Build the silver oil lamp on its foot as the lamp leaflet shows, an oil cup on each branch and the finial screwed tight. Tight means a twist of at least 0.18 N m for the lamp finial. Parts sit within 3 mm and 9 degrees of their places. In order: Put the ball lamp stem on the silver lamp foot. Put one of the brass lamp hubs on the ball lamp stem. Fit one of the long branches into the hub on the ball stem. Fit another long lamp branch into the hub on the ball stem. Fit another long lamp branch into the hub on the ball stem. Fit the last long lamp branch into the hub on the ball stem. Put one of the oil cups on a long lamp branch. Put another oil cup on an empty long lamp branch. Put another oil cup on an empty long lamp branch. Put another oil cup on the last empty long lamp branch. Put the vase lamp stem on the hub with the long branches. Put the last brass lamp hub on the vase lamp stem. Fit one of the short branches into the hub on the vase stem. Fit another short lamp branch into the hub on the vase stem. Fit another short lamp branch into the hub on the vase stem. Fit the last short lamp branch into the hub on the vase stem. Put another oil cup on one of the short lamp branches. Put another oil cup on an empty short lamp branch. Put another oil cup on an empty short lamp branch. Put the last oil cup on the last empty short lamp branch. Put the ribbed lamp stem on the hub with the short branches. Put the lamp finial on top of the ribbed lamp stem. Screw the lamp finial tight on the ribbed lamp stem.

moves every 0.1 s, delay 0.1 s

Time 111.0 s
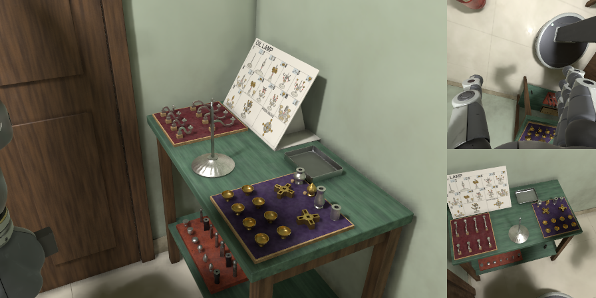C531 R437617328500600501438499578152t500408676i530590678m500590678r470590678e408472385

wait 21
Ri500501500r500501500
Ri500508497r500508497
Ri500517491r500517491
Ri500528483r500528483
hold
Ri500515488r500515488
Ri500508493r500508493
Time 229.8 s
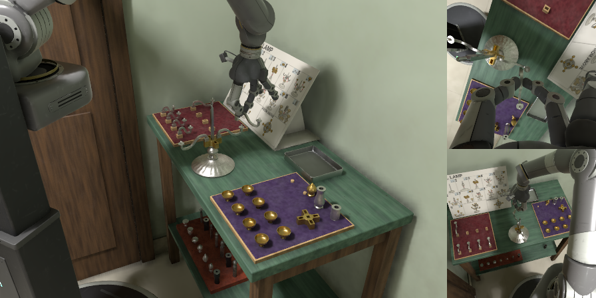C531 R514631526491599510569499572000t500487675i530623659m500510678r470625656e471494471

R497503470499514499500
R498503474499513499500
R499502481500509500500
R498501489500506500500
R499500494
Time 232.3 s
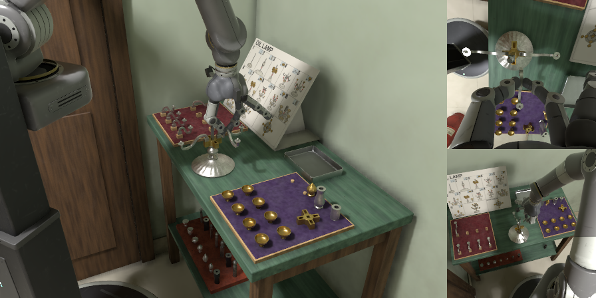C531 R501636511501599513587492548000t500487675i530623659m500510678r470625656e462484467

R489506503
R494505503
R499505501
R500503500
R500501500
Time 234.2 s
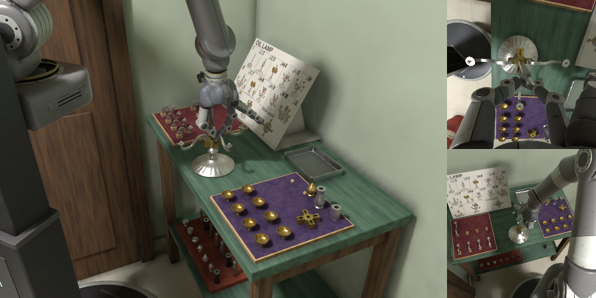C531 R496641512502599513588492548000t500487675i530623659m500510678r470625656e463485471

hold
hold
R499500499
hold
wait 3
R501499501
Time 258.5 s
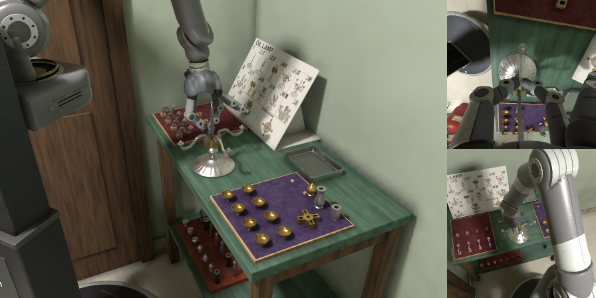C531 R487644531510599497587493548000t500486675i530625657m500508677r470627655e454486501

R500502500
R500503500
hold
R500499500
hold
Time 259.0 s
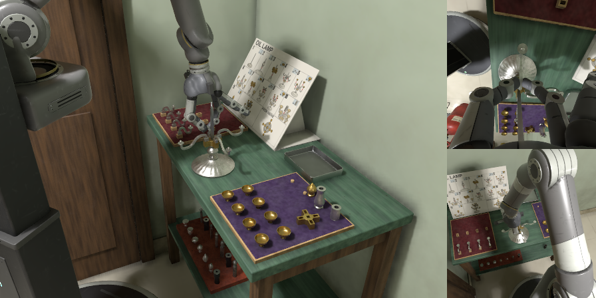C531 R487644531510599497587492548000t500486674i530625657m500509677r470627655e454486501

hold
hold
hold
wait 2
R499501500
R499502499
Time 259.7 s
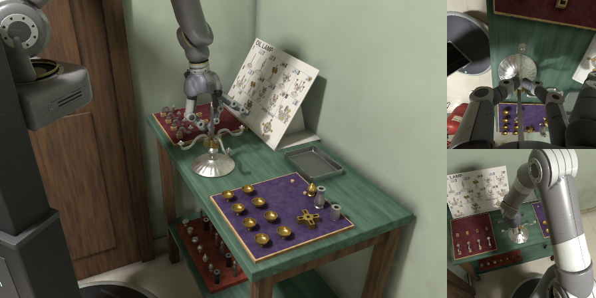C531 R487644531510599497587492548000t500486674i530625657m500509677r470627655e454486501

hold
R500502500
R500503500
hold
hold
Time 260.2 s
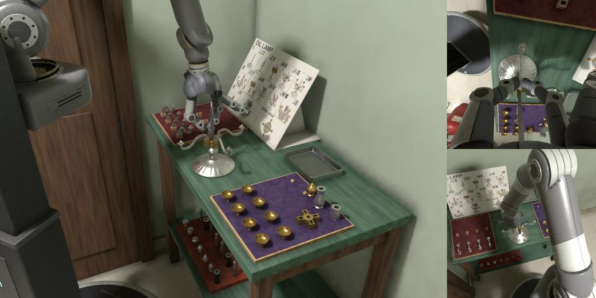C531 R487645531510599497587492548000t500486674i530625657m500509677r470627655e454486501

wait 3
R501501499
hold
R501501498
hold
hold
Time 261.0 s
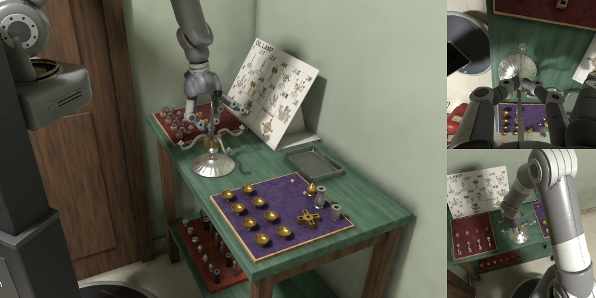C531 R487645530510599497587492548000t500486674i530625657m500509677r470627655e454486501

R500500499
R500499499
hold
hold
R500500500
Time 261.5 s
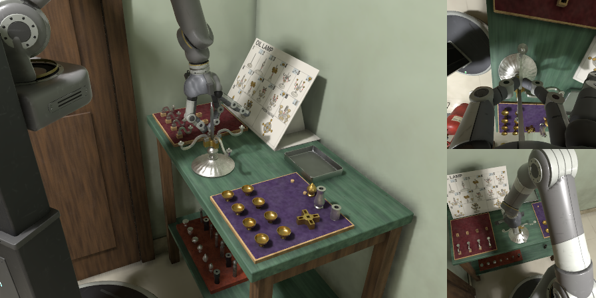C531 R487645530510599497587492548000t500486674i530625657m500509677r470627655e454486501

hold
hold
R500501500
hold
hold
Rt500512495i500502498m500480490
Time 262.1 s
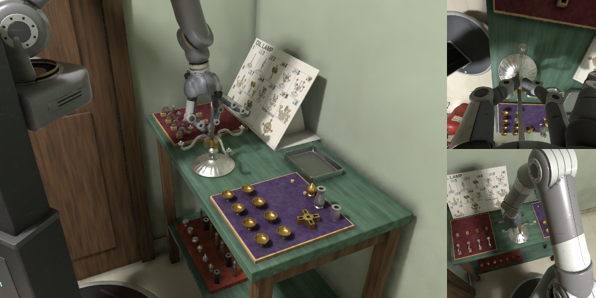C531 R487645530510599497587492548000t500486674i530625657m500509677r470627655e454486501

Rt500504498i500501499m500493497r500501500
Rt500499500i500500501m500501500
Rt500498500m500502500
Rt500497500m500503500
Rt500496500i500501499m500503500
Rt500487501m500513500r500499501
R499500500t500490501r500498502
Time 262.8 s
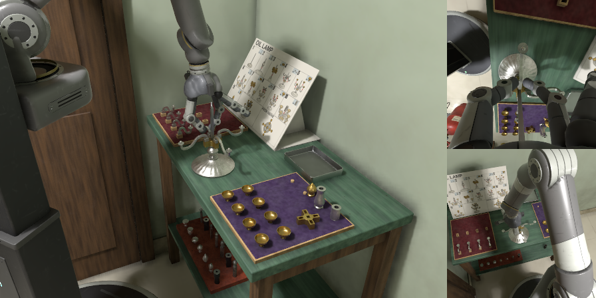C531 R487645530510599497587493548009t500481675i530625657m500513678r470627655e454486501

Rt500494501
R500500500
Ri500499500
hold
hold
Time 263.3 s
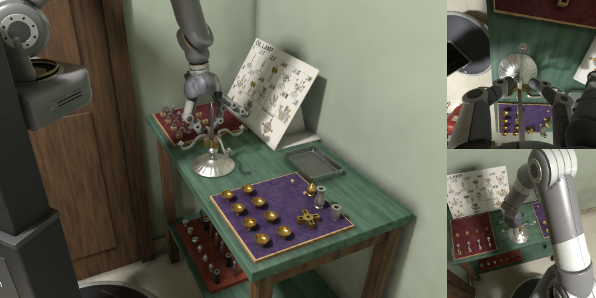C531 R487645530510599497587493548028t500473676i530624657m500524678r470625657e454486501

R499491501t500491500i500501500m500509500
R499482502t500490500m500510500
R499471504
R500464506
R500461508
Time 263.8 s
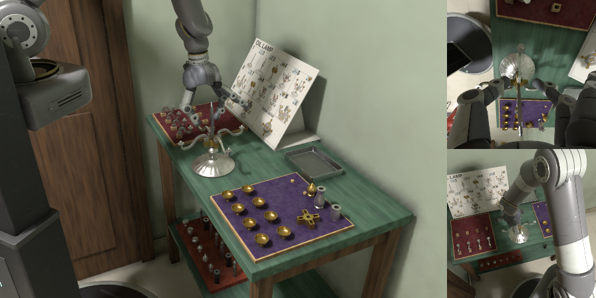C531 R487636531511599497587492548046t500464676i530625657m500534678r470625657e451481498

R500460509499499501500
R508461502499495503500
R516463493500491505500
R521471485500490506500
R522479480500490506500
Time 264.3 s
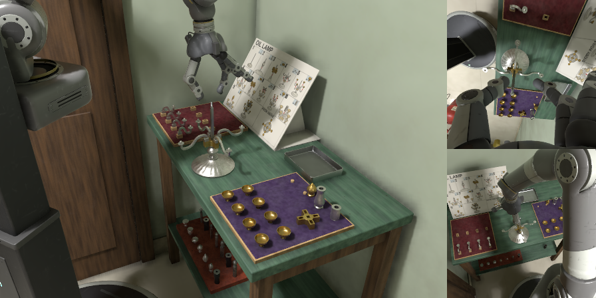C531 R491614531507600498582496556048t500463676i530625657m500534678r470625657e444472486

R521491474500489504500
R522500466501489502500e511503475
R521504463501489501500e512505474
R521505463501489501500e510505476
R517508467501489501500
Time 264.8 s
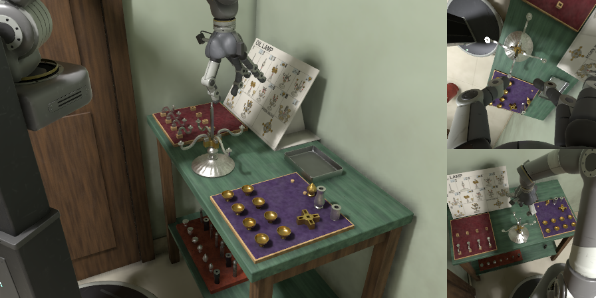C531 R504612513501600500567499574048t500463676i530625657m500534678r470625657e449473470

R514514469500490501500
R513522469500491500500
R513529469500491500500
R511530470500491500500
R510528472500491499500
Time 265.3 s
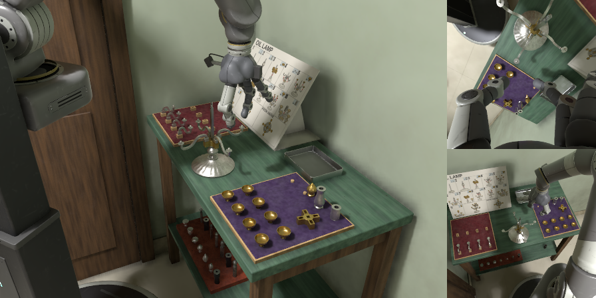C531 R510623497500600500553500585048t500463676i530625657m500534678r470625657e456478462

R510527473500491499500
R509528473500491499500
R508531476500493499500
R506534482499494500500
R505537487499495500500
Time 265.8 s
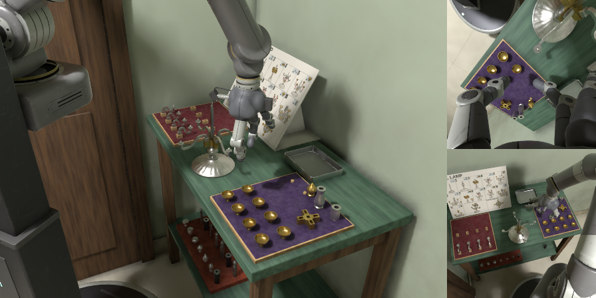C531 R515639483500600501539499592048t500463676i530625657m500534678r470625657e465488455

R504538491500496499500
R502534494e516524499
R501528497500499499500
R500521499
R500514501
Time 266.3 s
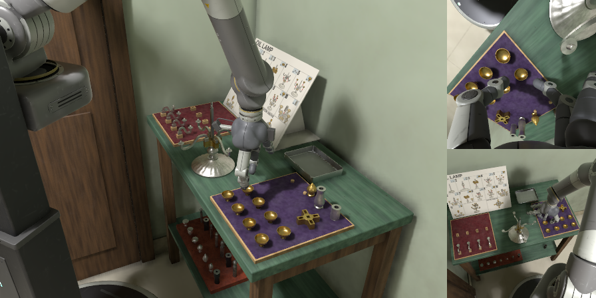C531 R517658479500600500534500594048t500463676i530625657m500534678r470625657e475502454

R499506501
R499501500
hold
hold
hold
R500501500
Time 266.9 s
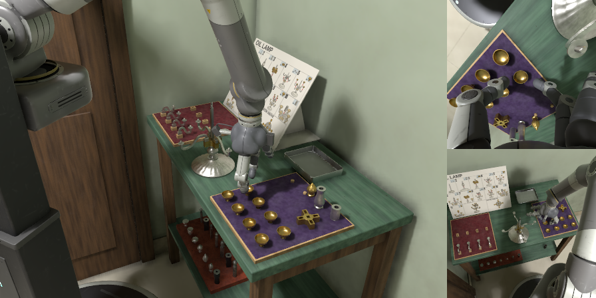C531 R517660479501600500534499594048t500463676i530625657m500534678r470625657e477505455

R500503500
R500505499
R500506499
R500506499
R500506500500501500500
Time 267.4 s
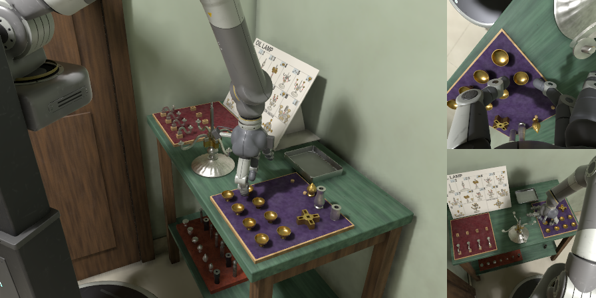C531 R517663479501600500534499594048t500463676i530625657m500534678r470625657e478506455

R500506501
R501505501
R501504500
R500504500
R500503500
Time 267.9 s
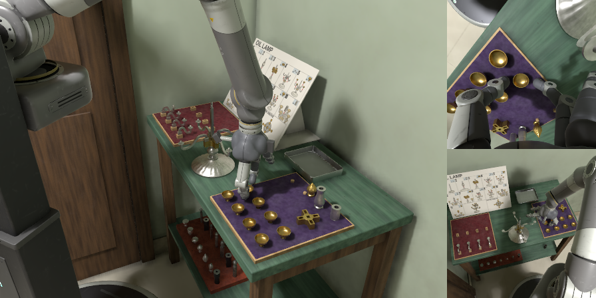C531 R517666479501600500535499594048t500463676i530625657m500534678r470625657e479508456

R500503500
hold
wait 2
Rt500505500m500495500
hold
Rt500505500
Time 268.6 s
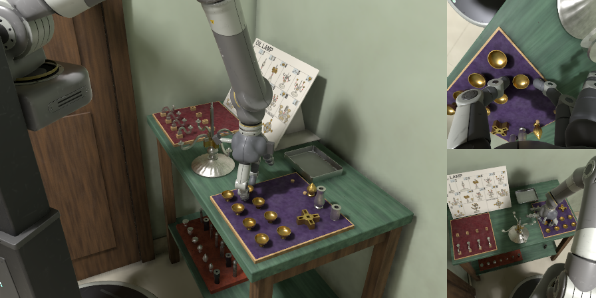C531 R517667479501600500535499594044t500465676i530625657m500532678r470625657e479509456

Rt500505500m500495500
Rt500505500
Rt500505500m500496500
Rt500505500m500496500
Rt500505500m500495500
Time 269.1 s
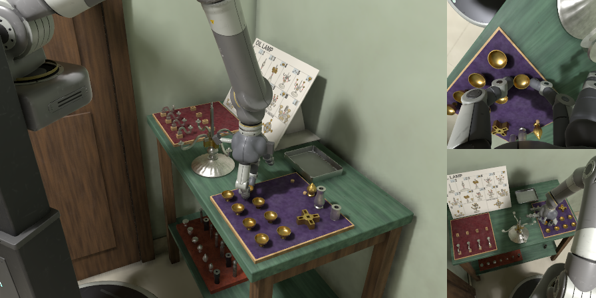C531 R517667479501600500535499594031t500472676i530625657m500526678r470625657e479509456

Rt500501499m500497499r500499501
Rt500504498i500497502m500493497r500497503
Rt500507497i500493506m500488495r500493506
Rt500508497i500490508m500488496r500491508
Rt500508498i500492506r500492506
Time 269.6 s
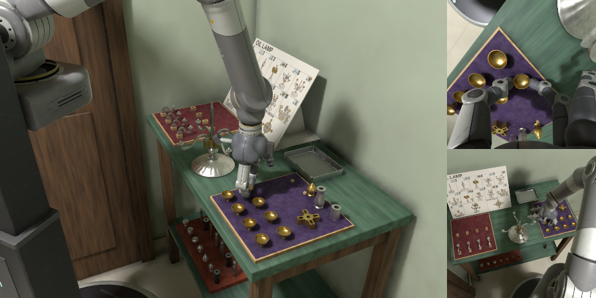C531 R517667479501600500535499594027t500474675i530617663m500524677r470620661e479509456

R499499500t500508498i500495504m500488497r500492506
R499497500i500498501r500494505
R500495499m500487496
R499494500t500509498i500499500r500499500
R499493501i500495503r500498501
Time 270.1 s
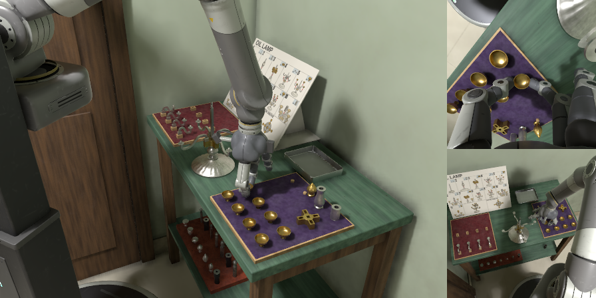C531 R517665479501600500535499594023t500475675i530608670m500521677r470608670e479508456

R500492502t500507498i500493504m500492498r500495503
R501485504t500506499m500495499r500494503
R500502499t500500503i500520485m500505505r500518486
Rm500505505
Rt500500502m500503503r500517487
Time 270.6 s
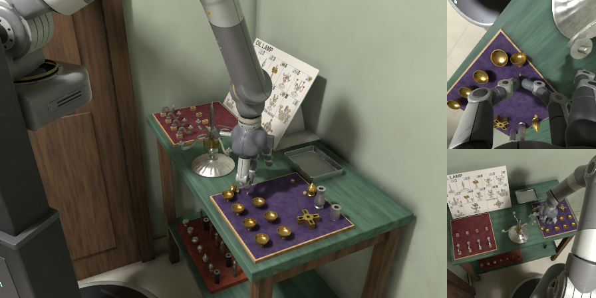C531 R516664479501600500535499594007t500483675i530618662m500514677r470618662e478507456

Rt500504501m500497501
Rt500505500m500496500
Rt500505500i500501499m500496500
R500499500t500505500m500495500
R500494499t500502499m500496499
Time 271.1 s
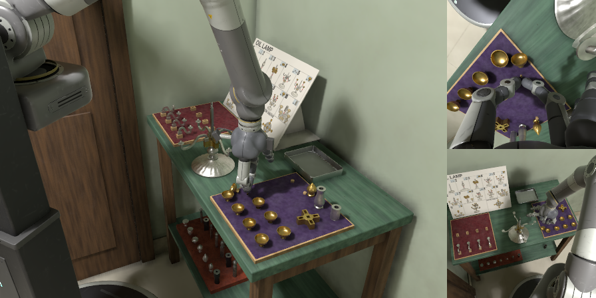C531 R517664479501600500535499594000t500488676i530624657m500510678r470624657e478507456

R501489498t500506497i500495504m500490496r500495504
R502485495t500510495i500493506m500485493r500493506
R504484491t500510496i500492506r500492506
R507487486i500492506r500492506
R510491482i500492506m500486494r500492506
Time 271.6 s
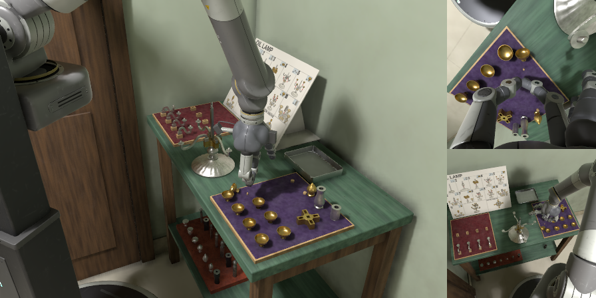C531 R518657476501600500535499594000t500490675i530617663m500508678r470617663e475503453

R511493481i500492505r500492505
R510495482i500492505r500492505
R508498485i500492505r500492505
R506501488i500492505r500492505
R505502491i500492504r500492504
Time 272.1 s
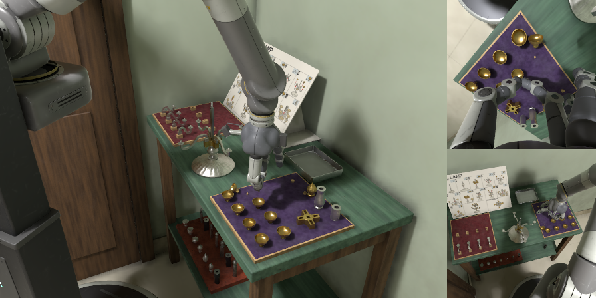C531 R523654467501600500535499594000t500490675i530605671m500508678r470604671e474502446

R503501494i500492504r500492504
Ri500494503r500494503
R500500500
hold
hold
R500500500t500508497m500488494
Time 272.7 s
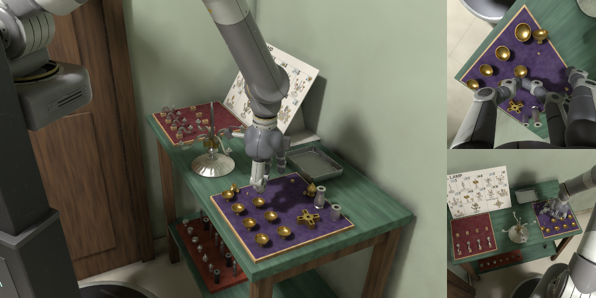C531 R524655464501600500535499594000t500490675i530595676m500508678r470595676e474503444

Rt500495503i500499501m500504502r500506497
Rt500464510i500497501m500537508r500517491
Rt500433505i500496501m500566505r500521487
Rt500430498i500497501m500571497r500520486
Rt500457495r500515488
Rt500475493m500523494
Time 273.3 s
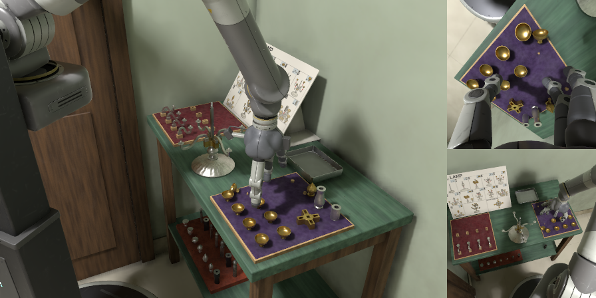C531 R524655464501600500535499594109t500435684i530591678m500567685r470615664e474504444

Rt500485495m500509497
hold
Rt500500497i500493500m500495499
R500501499t500510499i500487501m500488500
Ri500488500m500489500
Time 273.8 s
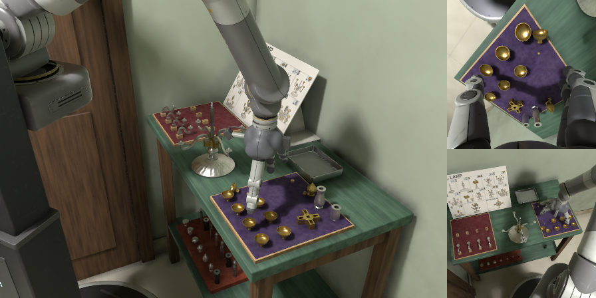C531 R524655464501600500535499594152t500410677i530589678m500588679r470624657e474504444

R500503499t500509499i500489500m500489500
R500504499t500507499i500490499m500490499
R501505499t500507499i500489499m500490499
R501504499t500507500i500489500m500489500
R501504499t500507500i500488500m500488500
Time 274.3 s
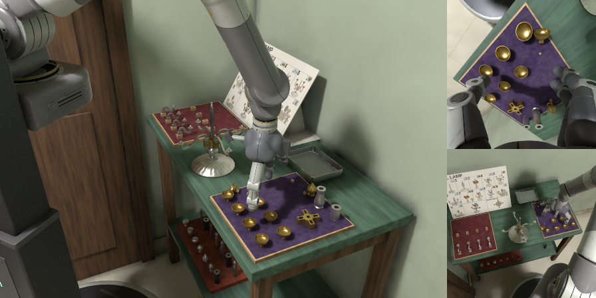C531 R525657464501600500535499594121t500424676i530568678m500569678r470624657e475505444

R500503499t500508500i500487500m500488500
R500503499t500509500i500488500m500488500
R500503499t500509499i500488500m500488500
R500503499t500510499i500488500m500488500
Rt500510500i500488500m500488500
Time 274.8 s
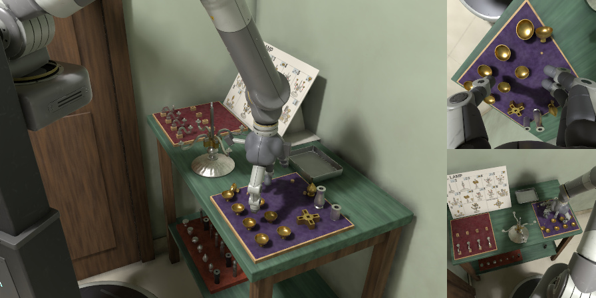C531 R525658463501600500535499594092t500435676i530550678m500551678r470624657e476506444

Rt500511500i500488500m500488500
Rt500511500i500495500m500490500
Rt500512500i500495500m500495500
Rt500512500m500497500
Rt500512500i500497500
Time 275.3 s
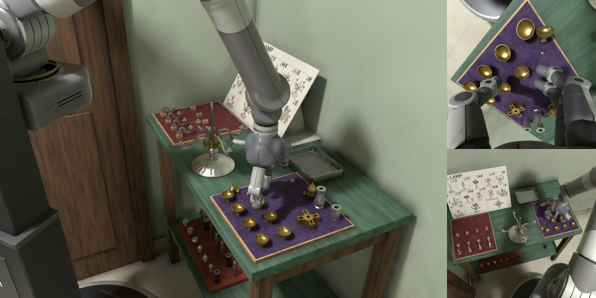C531 R525659463501600500535499594062t500450676i530537678m500535678r470624657e476507444

Rt500501500i500499500
Rt500502499i500496499m500496499r500498502
Rt500505500i500499500m500499500r500501500
Rt500505500
Rt500505500
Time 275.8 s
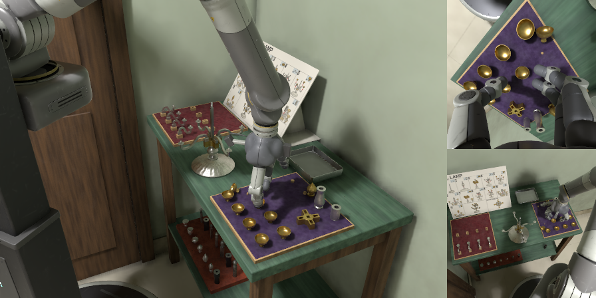C531 R525659463501600500535499594049t500460676i530533678m500532678r470625657e476507444

R500501500t500501500i500499500m500499500r500499501
R500503500t500505499i500496499m500496499r500496503
R500505500t500501500i500501500m500501500r500499500
R500506501t500501500r500501499
R500507501
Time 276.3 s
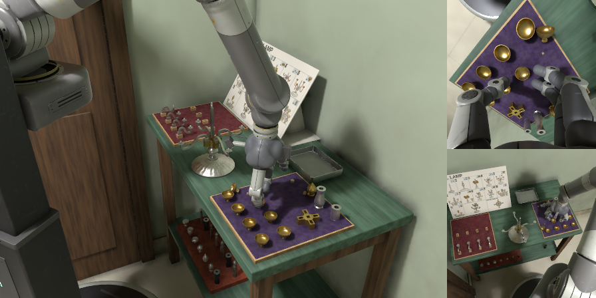C531 R525661463501600500535499594045t500464675i530533678m500532678r470623658e477508444

R501508501500499500500
R501508501
R501507501
R500506501
R499506500
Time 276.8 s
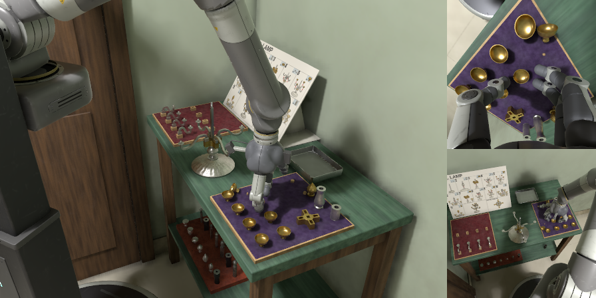C531 R525665464501600500534499594046t500464675i530534678m500533678r470625657e478511445

R499506500
R499504500
R499502500
hold
hold
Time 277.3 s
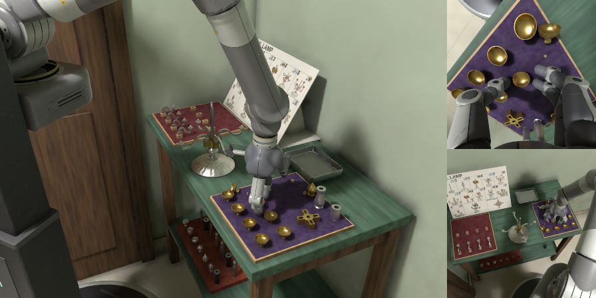C531 R525667464501600500534499594046t500464675i530534678m500533678r470625657e479513445

hold
Rt500504500i500495500m500495500
hold
Rt500504500m500495500
Rt500504500i500495500m500495500
Rt500504500m500495500
Rt500504500i500496500m500495500
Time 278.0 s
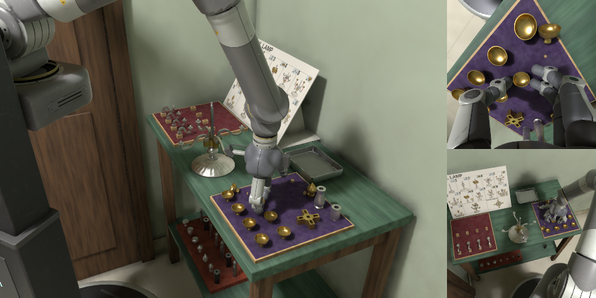C531 R525667464501600500534499594034t500469675i530527678m500527678r470625657e479513445

Rt500504500i500495500m500495500
Rt500504500m500495500
Rt500504500i500496500m500495500
Rt500499500i500496500m500501500
Ri500496500
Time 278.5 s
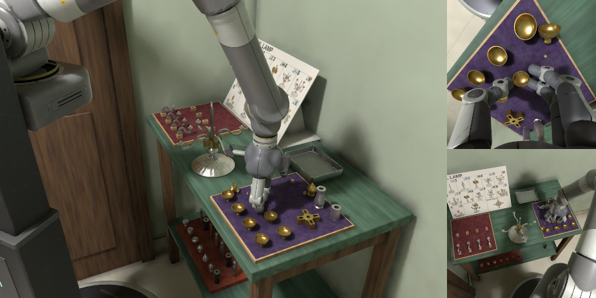C531 R525667464501600500534499594024t500474676i530521678m500521678r470625657e479513445

Ri500495500
Ri500495500
Ri500495500
Ri500495500
Ri500495500
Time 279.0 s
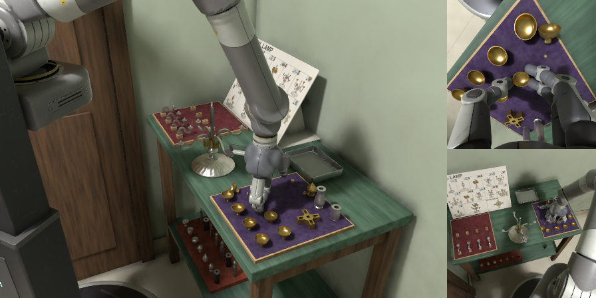C531 R525667464501600500534499594027t500472675i530514678m500523678r470625657e479513445

Ri500495500
Ri500495500
Rt500501500i500499500m500498500
Rt500505499i500498498m500495499r500496504
Rt500504499m500496499r500493506
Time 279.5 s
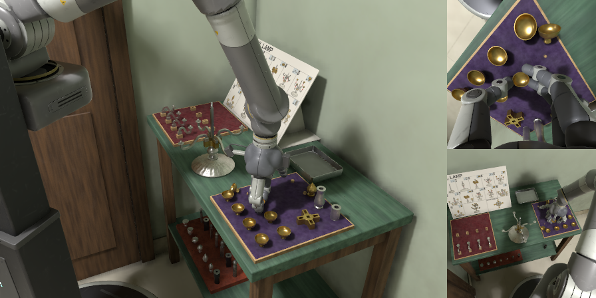C531 R525667464501600500534499594027t500472675i530509678m500522678r470624657e479513445

Rt500504499r500493506
Rt500504499m500496499r500492506
Rt500505498i500497499m500495498r500492506
Rr500492506
Rt500506498m500494498r500492505
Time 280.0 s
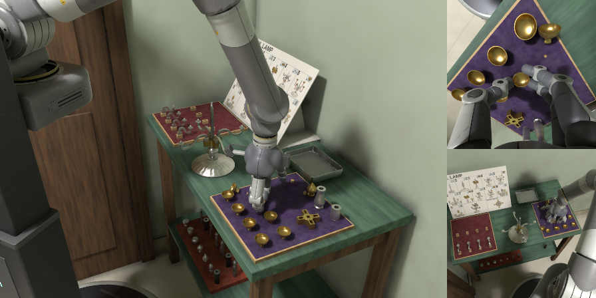C531 R525667464501600500534499594024t500474675i530509677m500521678r470613667e479513445

Ri500497499r500492505
Rr500494504
Rt500504499r500494503
Ri500498500m500496499r500496502
Rt500503500i500499500r500498501
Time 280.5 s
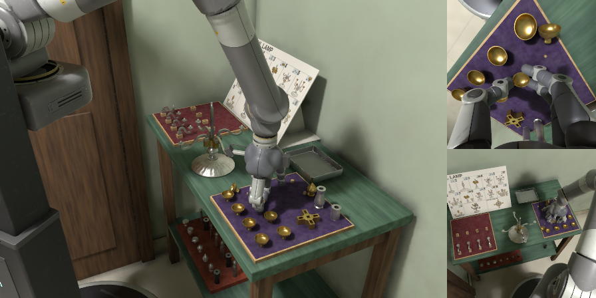C531 R525667464501600500534499594024t500474675i530508677m500521678r470602673e479513445

Rr500498501
Rr500499500
Rt500503499i500499500m500497499r500501499
hold
Rr500503498
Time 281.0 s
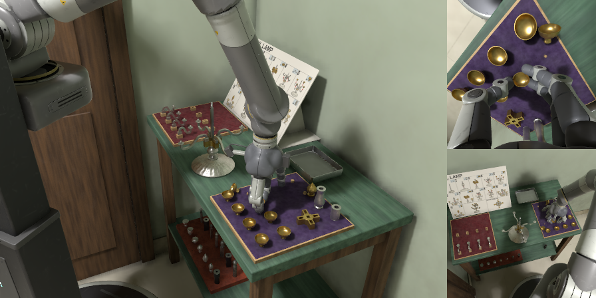C531 R525667464501600500534499594024t500474675i530509678m500521678r470601674e479513445

hold
Rm500496499r500502499
R500498500
R500497499
R500496499
R500496500
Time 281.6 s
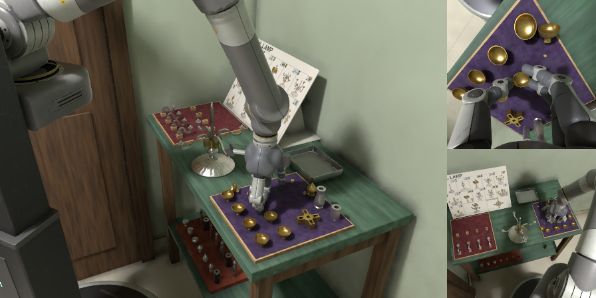C531 R525666463501600500534499594024t500474675i530509678m500522678r470604672e479512445

R499496500
R499496500r500501499
R500494500
R501493501
R501493501
